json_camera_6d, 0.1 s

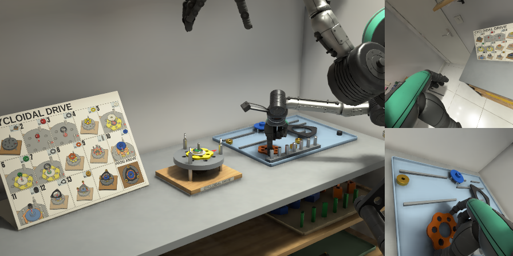R 266 66 2061, -1 94 34, 14 -34 93, 55, tips 15 -1 124, 15 94 125, 6 44 68, -10 40 61, -21 40 55. L 52 -208 1198, 0 94 33, 100 -1 2, 96, tips 15 12 123, 21 -106 124, 4 -106 125, -13 -107 122, -28 -104 102. Base. Camera 1572, 0 -94 -34
{"right": {"position": [0.266, 0.066, 2.061], "rotation": [-0.990, -0.062, 0.130, 0.143, -0.337, 0.931], "gripper": 0.055, "thumb": [0.015, -0.001, 0.124], "index": [0.015, 0.094, 0.125], "middle": [0.006, 0.044, 0.068], "ring": [-0.010, 0.040, 0.061], "little": [-0.021, 0.040, 0.055]}, "left": {"position": [0.052, -0.208, 1.198], "rotation": [-0.027, -0.331, 0.943, 1.000, -0.010, 0.025], "gripper": 0.096, "thumb": [0.015, 0.012, 0.123], "index": [0.021, -0.106, 0.124], "middle": [0.004, -0.106, 0.125], "ring": [-0.013, -0.107, 0.122], "little": [-0.028, -0.104, 0.102]}, "base": [0.000, 0.000, 0.000]}

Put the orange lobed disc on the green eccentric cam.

{"right": {"position": [0.266, 0.066, 2.061], "rotation": [-0.990, -0.061, 0.130, 0.143, -0.337, 0.930], "gripper": 0.040, "thumb": [0.015, 0.008, 0.125], "index": [0.015, 0.086, 0.126], "middle": [0.006, 0.044, 0.066], "ring": [-0.010, 0.041, 0.059], "little": [-0.021, 0.041, 0.054]}, "left": {"position": [0.052, -0.208, 1.198], "rotation": [-0.027, -0.331, 0.943, 1.000, -0.010, 0.025], "gripper": 0.096, "thumb": [0.015, 0.012, 0.123], "index": [0.021, -0.106, 0.124], "middle": [0.004, -0.106, 0.125], "ring": [-0.013, -0.107, 0.122], "little": [-0.028, -0.104, 0.102]}, "base": [0.000, 0.000, 0.000]}
